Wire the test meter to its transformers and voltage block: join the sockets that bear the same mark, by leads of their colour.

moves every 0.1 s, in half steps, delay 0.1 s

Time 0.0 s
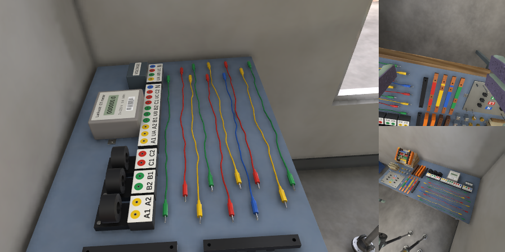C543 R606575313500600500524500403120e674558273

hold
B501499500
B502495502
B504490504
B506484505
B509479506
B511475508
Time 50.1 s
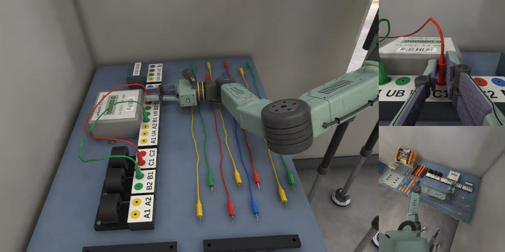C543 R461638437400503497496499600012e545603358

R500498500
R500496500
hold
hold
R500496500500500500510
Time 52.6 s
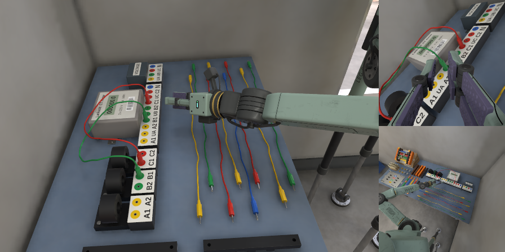C543 R484617400428537558569546556018e604569322

R520498416461530470500
R521500414465528467500e482492508
R521500407464526465500e468504506
R521502401463522463500e460510506
R524500390459518463500e454510508
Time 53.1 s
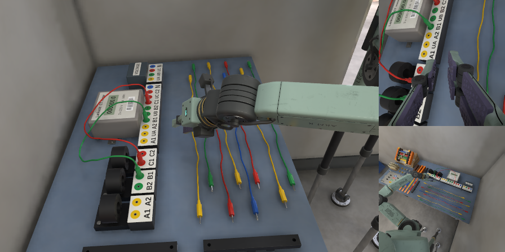C543 R490617376458573555591537520018e603568322

R526508389458512465500e459506509
R528516389454504468500e466494513
R524536402452500473500e469500510
R514564437454498479500e471502509
R504580467459496483500e466498513
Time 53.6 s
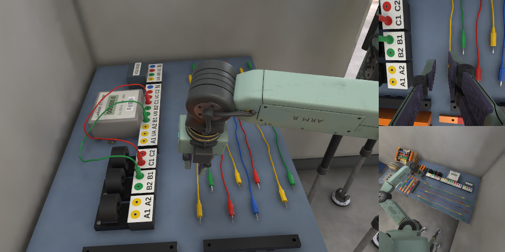C543 R498621347488597523599512502018e594570324

R499580490464496486500e464510511
R498566501472496490500e464522507
R497552503484498495500e476520503
R499534503492500496500e486512502
R499516503497500499500
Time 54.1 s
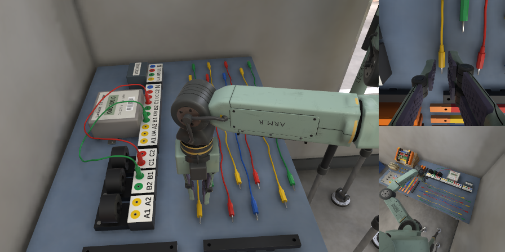C543 R498639343499600495600501504018e586573326

hold
hold
R500522500
R499542498
R500542500500498500500
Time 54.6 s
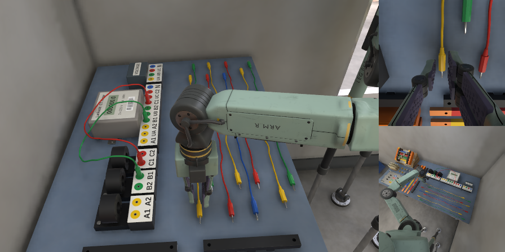C543 R498643343500600493600500504018e585575326

R500528500
R500516500
R500508500500500500482
hold
hold
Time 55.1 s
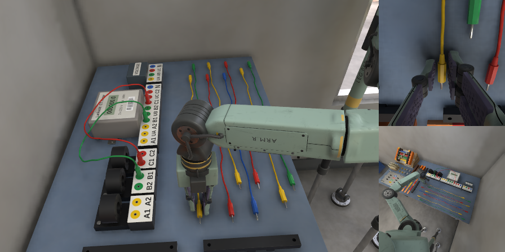C543 R498650343500600493600500505017e585578325

hold
hold
hold
hold
hold
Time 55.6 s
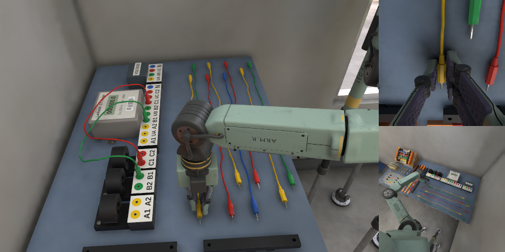C543 R498650343500600493600500505012e585578325

hold
hold
R500498500
R500480500
R500462500504502501500
R501458497525504505500
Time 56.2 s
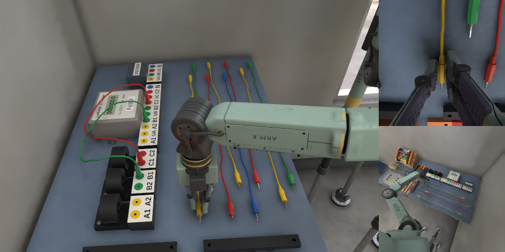C543 R498647343500600494600500504012e585577326

R502464493545504509500
R503468489555502510500
R503470489555502510500
R501470489555500508500
R502470487556498505500
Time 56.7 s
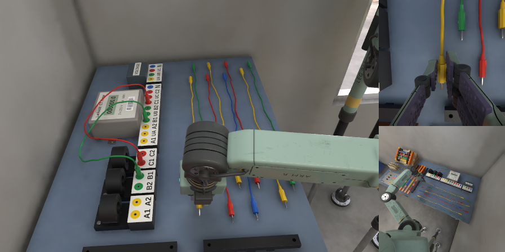C543 R498636341492591540600507504012e593589320

R502470487556496505500
R500472487555492508500
R498470488555488508500
R498470488552484507500
R495470489550478505500
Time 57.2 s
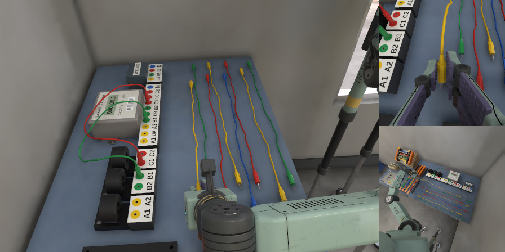C543 R498629337483563576598509515012e594601319

R493472492548470506500
R487474493544464505500
R482476497539460505500
R477482501535456504500e568554497
R475488501530454503500e574554502
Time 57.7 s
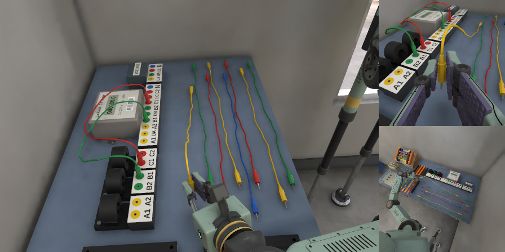C543 R495622336455528585588502547012e604616318

R473494502530450501500e573552504
R471498503529450499500e568546508
R472500505530452495500
R470500505531454492500
R466502506530454489500
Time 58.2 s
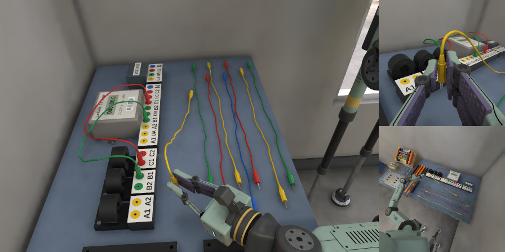C543 R488620336421509561559482579012e621628319

R463502508529454485500
R457502511522456483500
R454502512513456481500
R453502517494458487500
R457500516474462496500e435302499
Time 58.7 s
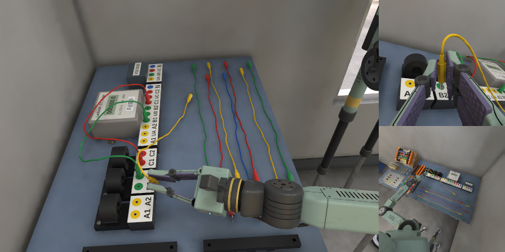C543 R476621339404511526520460590012e626612315

R462502514459466504500e422334518
R470506511452472509500e422390524
R472516511457482509500
R471530509467488508500
R478540505481494506500
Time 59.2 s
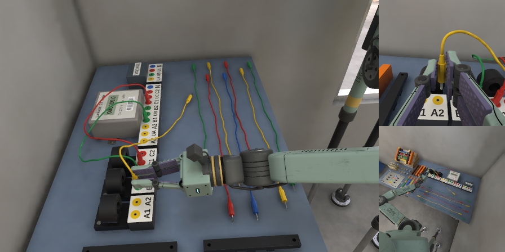C543 R467623342400509498498494600012e608579318

R490542501
R498528501
hold
R498502501
hold
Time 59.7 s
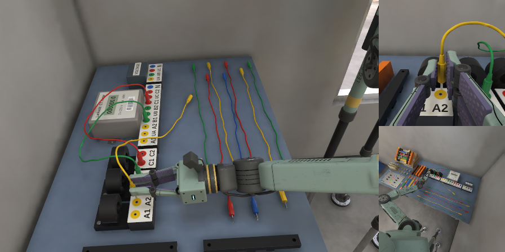C543 R465630342400507496496500600012e602585318

R500500500
R499504498501500502500
R499512496499500504500
R499520496499500504500
R499522498
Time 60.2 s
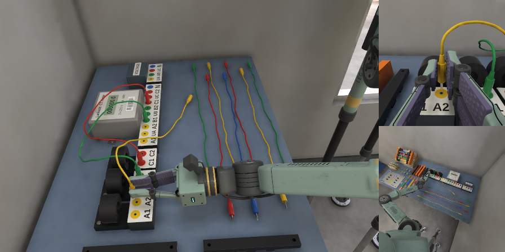C543 R465632342400505496496500600012e602587317

R500522500
R501524502
R498534501
R497536499
R499538498
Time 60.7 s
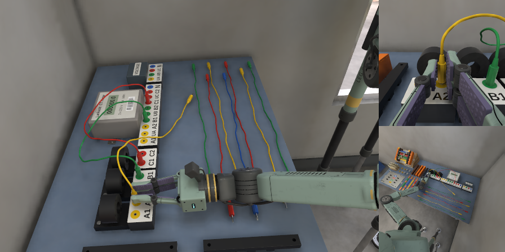C543 R465637342400504496496500600012e602594317

R497544499
R499530498
R499516498e494480502
R499506498
R500498500
